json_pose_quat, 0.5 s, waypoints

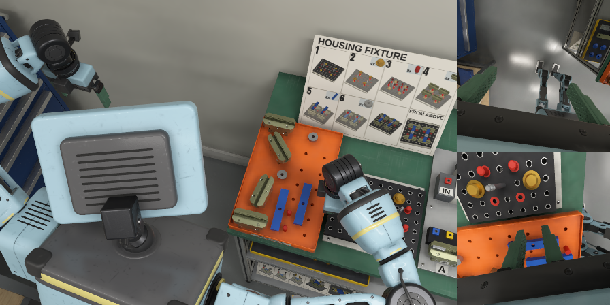R 425 -363 121, 0 0 -100, -99 -12 0, 25. L 414 293 362, 0 0 -100, 0 -100 0, 110. Base. Camera -37 -343 1294, 40 22 -89, 35 -93 -8
{"right": {"position": [0.425, -0.363, 0.121], "rotation": [0.001, -0.750, 0.662, -0.002], "gripper": 0.025}, "left": {"position": [0.414, 0.293, 0.362], "rotation": [0.000, -1.000, -0.001, 0.000], "gripper": 0.110}, "base": [0.000, 0.000, 0.000]}

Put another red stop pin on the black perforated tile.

{"right": {"position": [0.397, -0.266, 0.080], "rotation": [0.002, -0.747, 0.665, 0.002]}, "left": {"position": [0.414, 0.293, 0.361]}}
